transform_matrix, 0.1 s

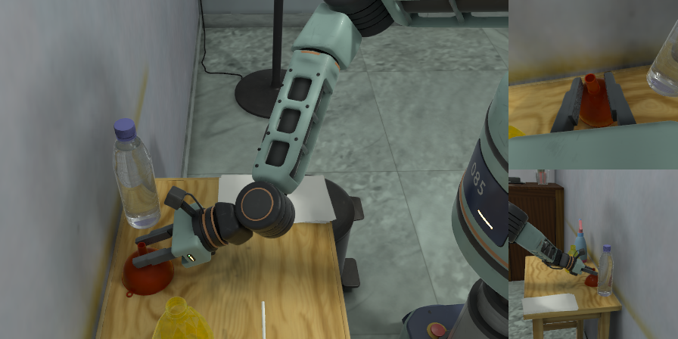R 697 -25 53, 91 -4 -41, -4 -100 0, 30. Camera 551 514 748, -6 -72 -69, -100 9 0
matrix: 0.406 -0.042 0.913 0.697 -0.014 -0.999 -0.039 -0.025 0.914 0.003 -0.407 0.053; gripper: 0.030

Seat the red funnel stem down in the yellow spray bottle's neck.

matrix: 0.408 -0.040 0.912 0.698 -0.013 -0.999 -0.038 -0.026 0.913 0.004 -0.408 0.054; gripper: 0.014
